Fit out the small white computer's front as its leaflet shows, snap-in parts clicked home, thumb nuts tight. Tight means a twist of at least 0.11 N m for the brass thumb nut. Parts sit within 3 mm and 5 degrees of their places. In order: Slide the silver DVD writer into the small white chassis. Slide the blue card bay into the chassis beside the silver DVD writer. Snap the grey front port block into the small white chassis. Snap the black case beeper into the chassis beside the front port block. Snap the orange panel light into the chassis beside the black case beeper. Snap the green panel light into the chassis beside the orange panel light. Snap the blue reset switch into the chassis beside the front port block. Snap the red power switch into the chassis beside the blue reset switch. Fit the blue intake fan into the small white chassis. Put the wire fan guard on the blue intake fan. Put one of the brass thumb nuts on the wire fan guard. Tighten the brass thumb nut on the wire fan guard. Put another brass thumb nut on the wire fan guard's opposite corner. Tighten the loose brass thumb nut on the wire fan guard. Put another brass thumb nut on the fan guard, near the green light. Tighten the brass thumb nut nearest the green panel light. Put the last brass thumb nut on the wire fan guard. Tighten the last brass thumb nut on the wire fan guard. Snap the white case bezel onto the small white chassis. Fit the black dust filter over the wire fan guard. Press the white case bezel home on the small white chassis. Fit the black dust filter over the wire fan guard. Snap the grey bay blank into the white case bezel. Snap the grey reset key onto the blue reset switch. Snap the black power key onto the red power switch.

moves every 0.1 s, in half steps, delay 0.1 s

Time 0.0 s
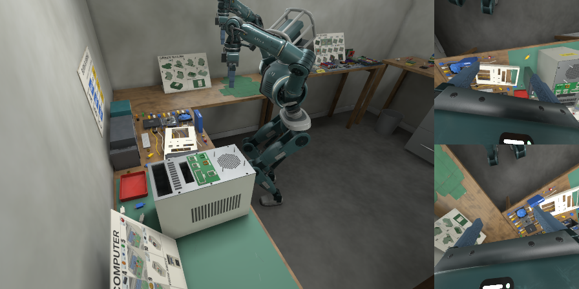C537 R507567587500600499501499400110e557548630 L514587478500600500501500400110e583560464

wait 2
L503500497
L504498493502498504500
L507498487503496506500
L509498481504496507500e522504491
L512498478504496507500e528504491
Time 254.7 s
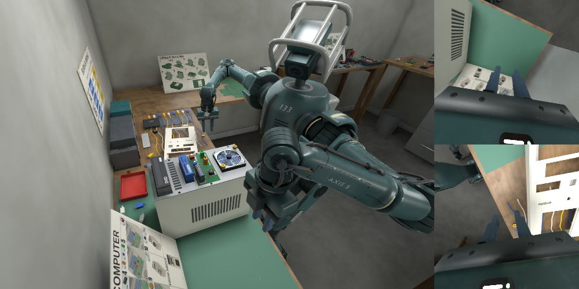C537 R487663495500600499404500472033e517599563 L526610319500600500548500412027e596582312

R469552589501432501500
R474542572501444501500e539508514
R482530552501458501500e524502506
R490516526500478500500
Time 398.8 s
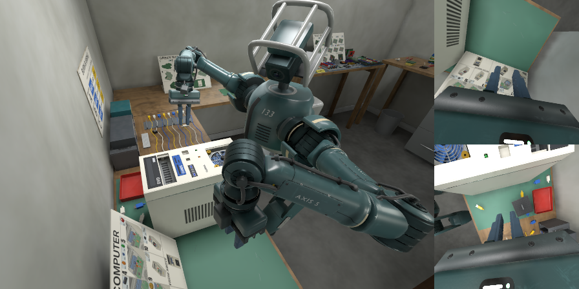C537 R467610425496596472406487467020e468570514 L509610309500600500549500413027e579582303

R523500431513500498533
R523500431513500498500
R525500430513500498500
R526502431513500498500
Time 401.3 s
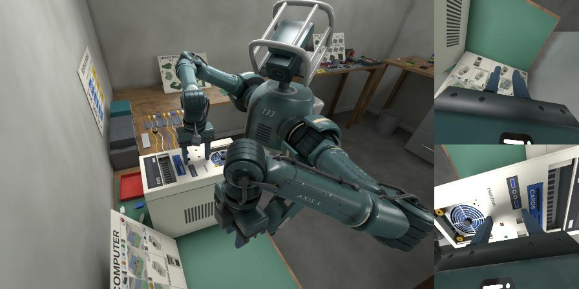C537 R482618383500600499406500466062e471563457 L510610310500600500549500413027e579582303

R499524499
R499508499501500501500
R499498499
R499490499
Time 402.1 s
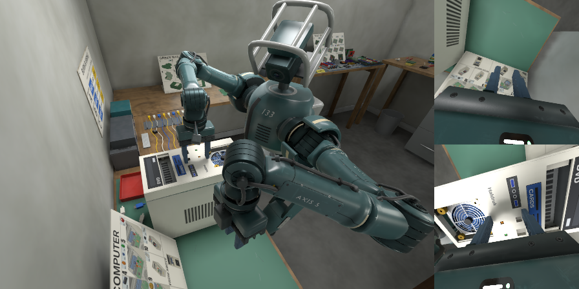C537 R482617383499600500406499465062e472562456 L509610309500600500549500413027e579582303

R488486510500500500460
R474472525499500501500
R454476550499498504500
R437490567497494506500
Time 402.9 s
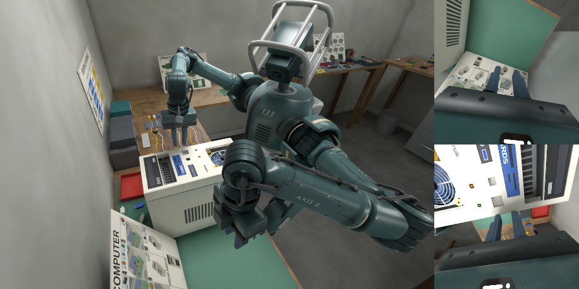C537 R464615402493600497408493461022e466563476 L509610309500600500549500413027e579582303

R440562564497494506500
R444572557497494506500
R448578553496494507500
R452582548496494507500
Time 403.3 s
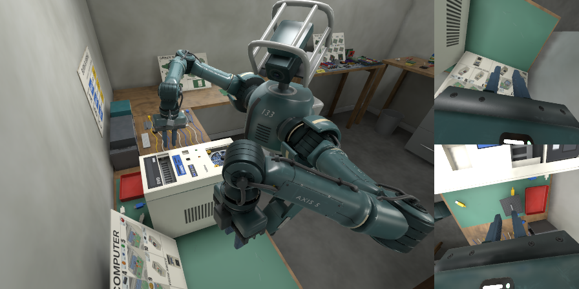C537 R452628415489599494410487458022e462569491 L509610309500600500549500413027e579582303

R458588545496494507500
R462594538497494509500e494540536
R470598529496494507500
R477600522496494507500
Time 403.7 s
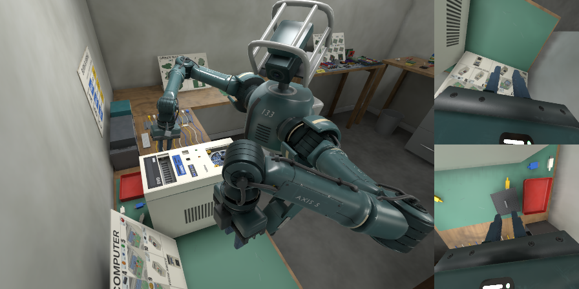C537 R443647424484598491413481454022e460579501 L509610309500600500549500413027e579582303

R482600519497494506500
R484596515497494506500
R488580510497496506500
R493558507
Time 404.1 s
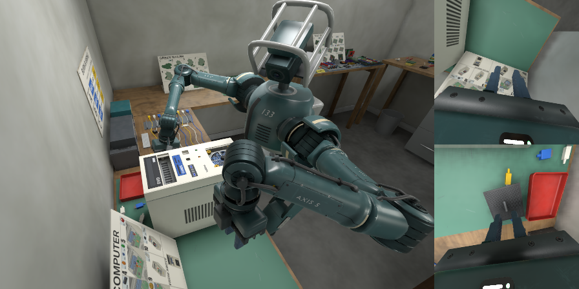C537 R439667427480597489416477451022e459589503 L509610309500600500549500413027e579582303

R497530503
R500510500
Re500492497
hold
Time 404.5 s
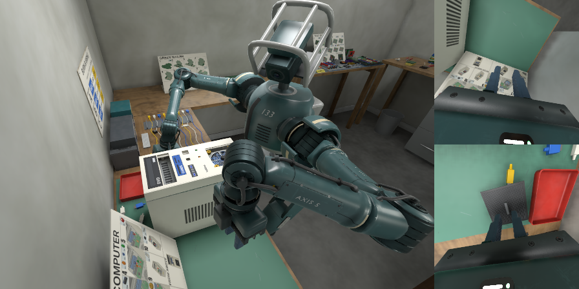C537 R438673428479597488416476451022e458593503 L509610309500600500549500413027e579582303

hold
R494524495503500500500
R490546488506498500500
R490552488
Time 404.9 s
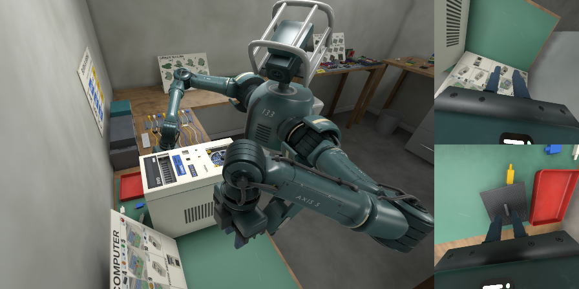C537 R438676427479597489416476451022e458592502 L509610309500600500549500413027e579582303

R491540492503500500500
R496524499
R497510500500500500500
hold
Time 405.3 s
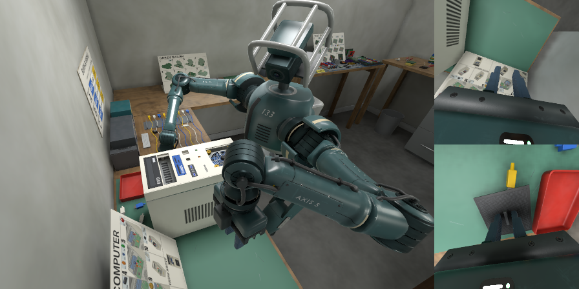C537 R436683426479597491417478450022e457597497 L509610309500600500549500413027e579582303

R500498500500500500478
hold
hold
hold
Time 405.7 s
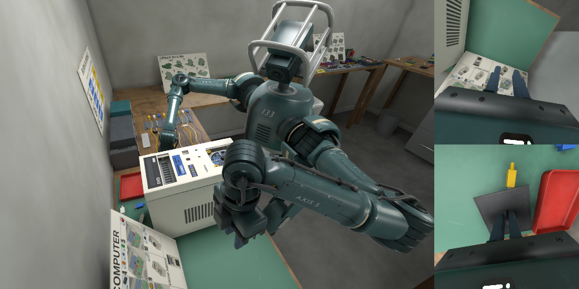C537 R436683426479597491417478450006e457597497 L509610309500600500549500413027e579582303

hold
hold
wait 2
R501472499
R501442499
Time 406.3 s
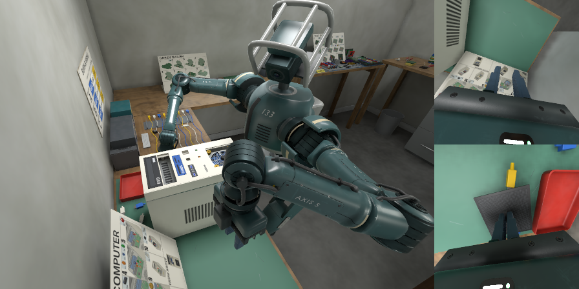C537 R436683426479597491417478450005e457597497 L509610309500600500549500413027e579582303

R506414497500502497500
R511402497503504494500e507448510
R513392495503506494500e509444505
R515386492503506494500e510446501
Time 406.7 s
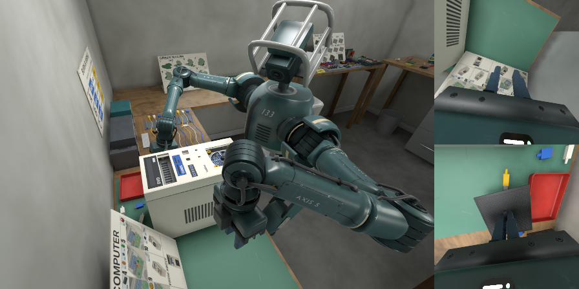C537 R438664425481598492415480451005e458589500 L509610309500600500549500413027e579582303

R521386489503506494500e511448500
R528388488503504494500e512446493
R535390483503504494500
R540392480503506494500
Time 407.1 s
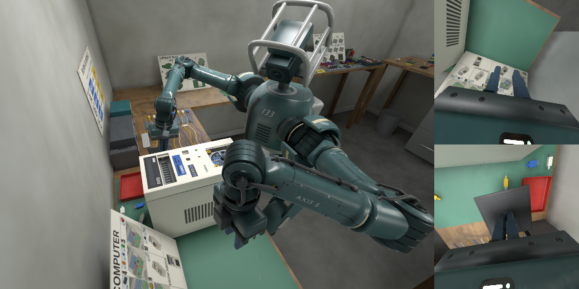C537 R443641423485599494413484454005e460578500 L509610309500600500549500413027e579582303

R544396476503506494500
R550398473503504494500
R558406470503504494500
R568420465503506494500e521450460
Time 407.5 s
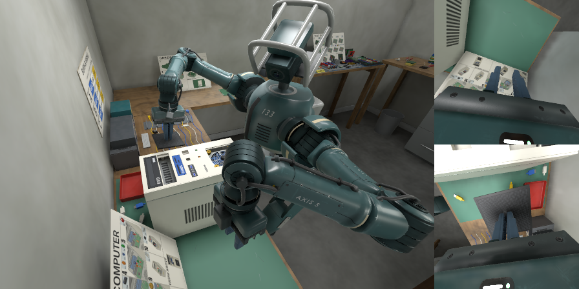C537 R453619418489599496411488457005e463568495 L509610309500600500549500413027e579582303

R583452458503506494500e520456450
R596480450503506494500e516468441
R604498447501504493500e515476434
R606502445501506493500
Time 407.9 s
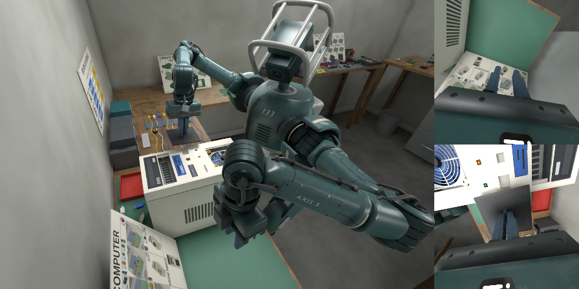C537 R471610408492600498408492460005e467559485 L509610309500600500549500413027e579582303

R606502445501506493500
R604502444501504493500
R602502447501504493500
R596504450500506494500
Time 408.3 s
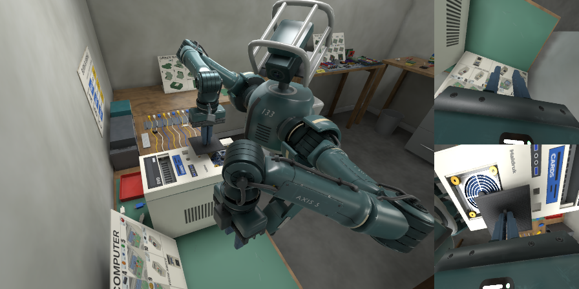C537 R493610397497600499407497463005e471555470 L509610309500600500549500413027e579582303

R574512462500504497500
R546522477500502497500
R518518489
hold
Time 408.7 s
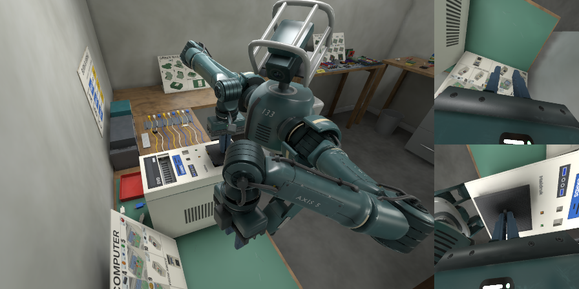C537 R506613390499600500406499466005e476554458 L509610309500600500549500413027e579582303

hold
hold
R496508507503498500500
R495518514504498501500e499500504
R495524511e499500504
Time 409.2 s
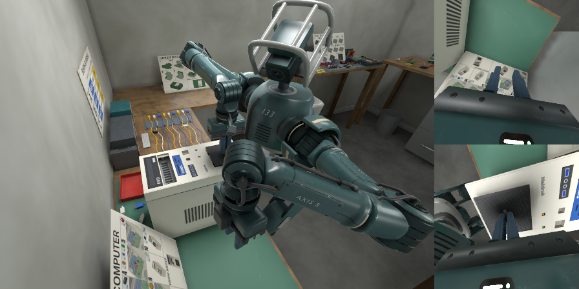C537 R506614390500600500406500466005e476554458 L509610309500600500549500413027e579582303

R499522504
R500522500
R500530500
R500530500
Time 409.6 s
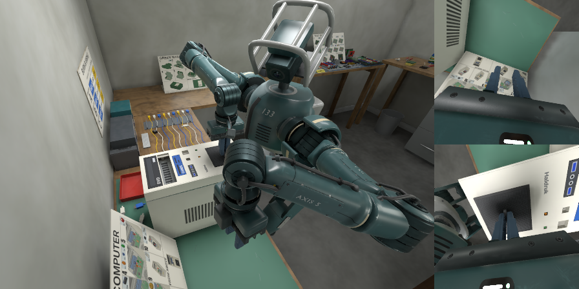C537 R505617392499600501406499465005e476554458 L509610309500600500549500413027e579582303

hold
R500518500
R500508500
R500502500
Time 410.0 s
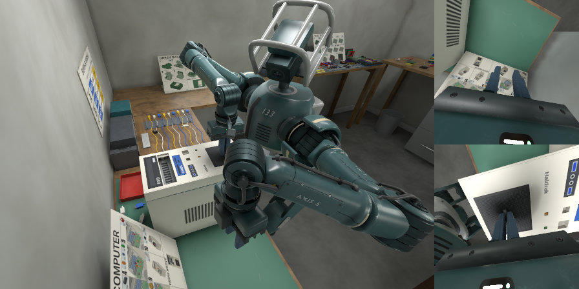C537 R505617392499600501406499465005e476555459 L510610309500600500549500413027e579582303

R500498500
R500496500
hold
hold
R500500500500500500500
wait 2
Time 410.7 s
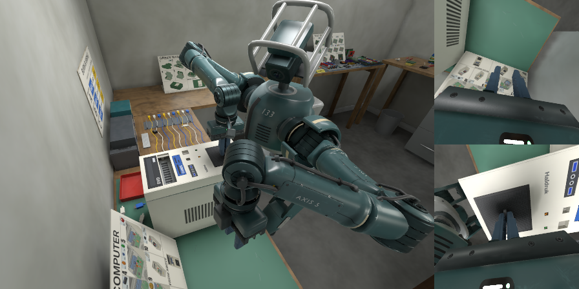C537 R505617392499600501406500465005e476555459 L509610309500600500549500413027e579582303

hold
R500500500500500500510
R500500500500500500509
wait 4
R496474504
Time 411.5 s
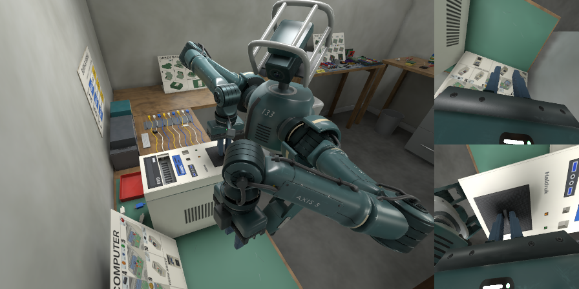C537 R505617392499600501406500465014e476555459 L509610309500600500549500413027e579582303

R486452512
R463458534499500504500
R440484559497500506500
R425504575499500507500
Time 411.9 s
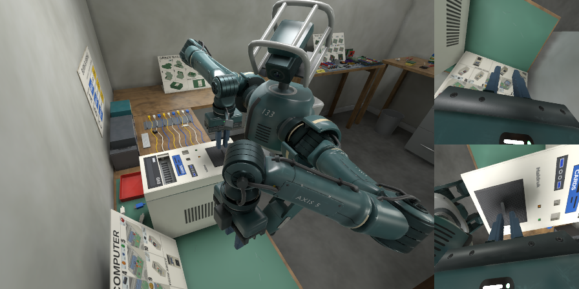C537 R502610395498600501406499465014e475553463 L509610309500600500549500413027e579582303

R421514579499498507486
R421522579499498507500e476520596
R421528576497500506500e482526595
R422536575496500507500e486532591
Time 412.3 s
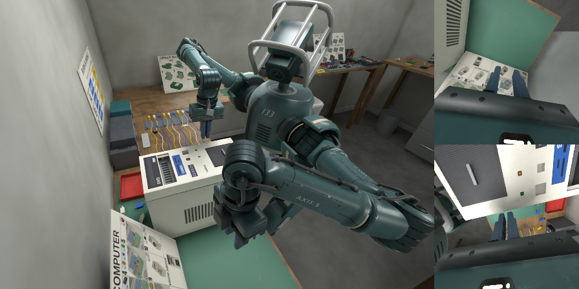C537 R486613411493600499407493464001e469556483 L509610309500600500549500413027e579582303

R423544573497500509500
R426546573497500509500
R426548570497500509500
R426548570497500509500
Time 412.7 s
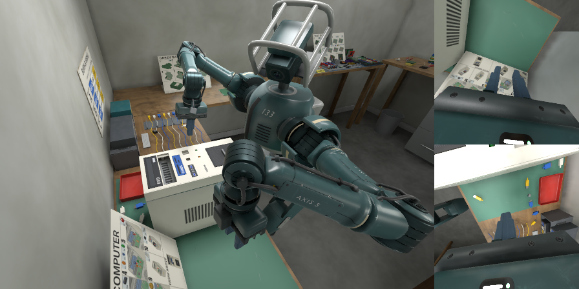C537 R470621426488599496407488465000e467564502 L509610309500600500549500413027e579582303

R427550572497500509500
R427550572497502509500e518540574
R426550570499502507500
R426548570499500507500
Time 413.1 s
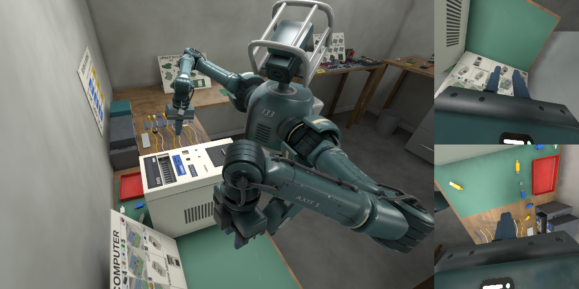C537 R455632441482598494408482466000e468574519 L509610309500600500549500413027e579582303

R427548572497500509500
R427548572497500509500
R426548570496500507500
R425548572496500507500
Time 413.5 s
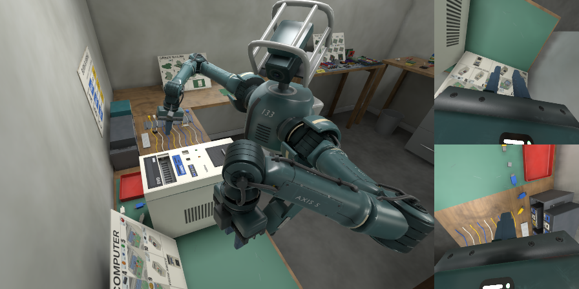C537 R440642456477597493409476466000e474583531 L509610309500600500549500413027e579582303

R426550573497500509500
R427550572497500509500e524524530
R426548570497500509500e519520523
R426548570497500509500e513518515
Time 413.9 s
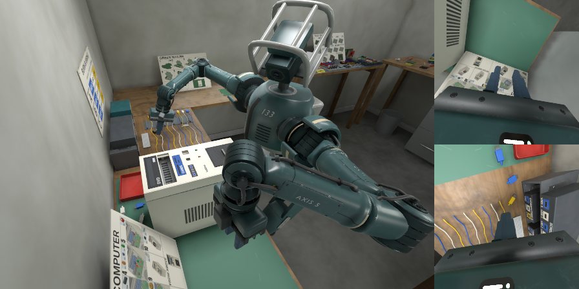C537 R425652471473596490410471466000e479590539 L509610309500600500549500413027e579582303

R427548572497500509500e510520512
R426548570497500509500e504518507
R426548570497502509500e500512500
R427548569496500507500
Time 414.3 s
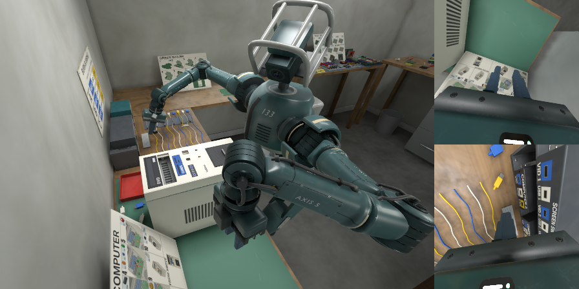C537 R409663486467594489412465467000e481594542 L509610309500600500549500413027e579582303

R430544566496500507500
R444534554496500507500
R459526538
R477512519499500504500
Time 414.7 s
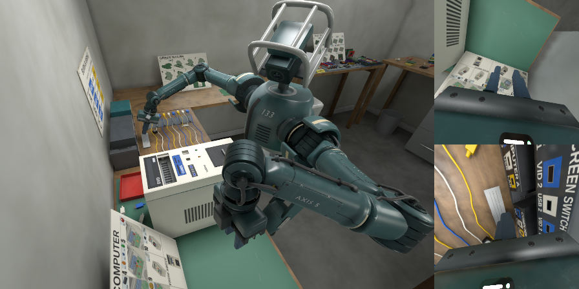C537 R396672500463592486414460468000e479597540 L509610309500600500549500413027e579582303

hold
hold
hold
hold
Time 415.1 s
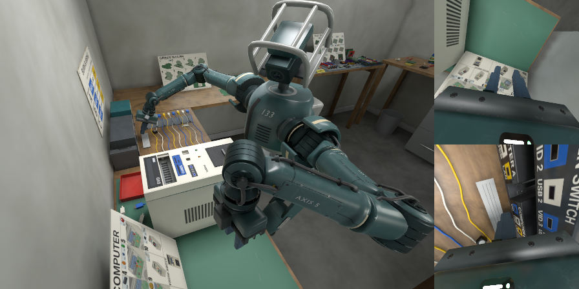C537 R393673503461591486415459468000e478598539 L509610309500600500549500413027e579582303

hold
R503528500
R506552500501500499500
R506556500
R504538498
